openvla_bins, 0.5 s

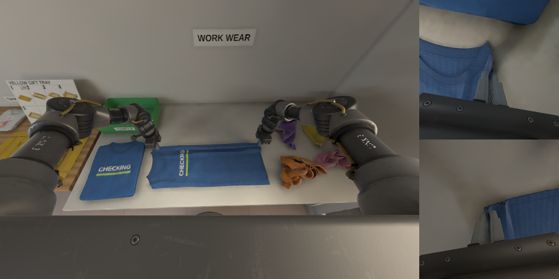R 311 25 874, 0 57 82, 3 82 -57, 6. L -321 47 861, 0 56 83, -3 -83 56, 5. Base. Head 0 56. Camera 786, 0 -56 -83

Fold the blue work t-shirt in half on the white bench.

128 124 152 128 128 128 11 128 123 152 128 128 128 0 128 128 128 128 128
